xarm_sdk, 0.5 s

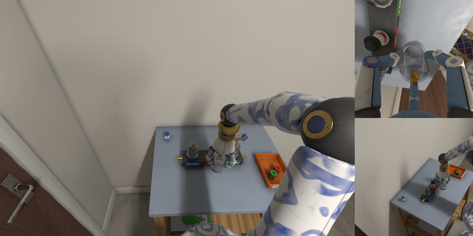R 449 -43 137, 0 0 -100, -97 25 1, 44, tips 0 -29 146, 26 16 146, -26 15 146. Base. Camera 24 148 749, 76 -2 -65, -3 -100 0
arm.set_servo_cartesian([449.4, -43.3, 136.9, 179.7, 0.2, -104.7])
arm.set_gripper_position(261)
arm.move_thumb(0.0, -28.9, 145.8)
arm.move_index(26.0, 16.0, 146.0)
arm.move_middle(-25.8, 15.3, 145.6)
base.move(0.0, 0.0, 0.0)

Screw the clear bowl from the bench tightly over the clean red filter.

arm.set_servo_cartesian([539.4, -42.3, 191.4, 179.6, 0.1, -91.9])
arm.set_gripper_position(173)
arm.move_thumb(0.0, -4.1, 134.4)
arm.move_index(-5.2, -4.7, 127.0)
arm.move_middle(4.5, -2.8, 127.5)
base.move(0.0, -0.1, 0.0)
